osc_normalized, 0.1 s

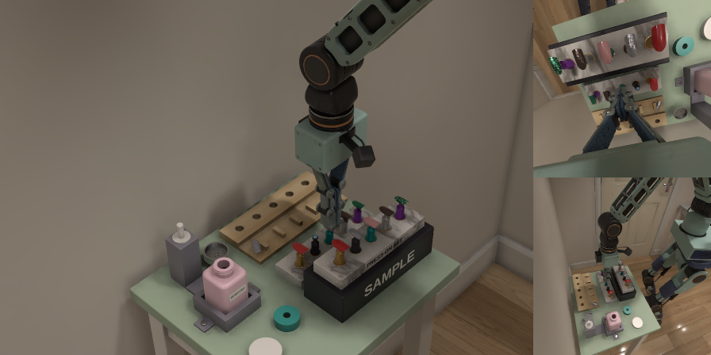R 502 225 75, -1 0 -100, -28 96 0, 0. Base. Camera -366 782 990, 69 -36 -63, -49 -87 -4

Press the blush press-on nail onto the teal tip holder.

[-0.002, 0.001, 0.012, 0.000, 0.000, 0.000, 0.68, 0.000, 0.000, 0.000]
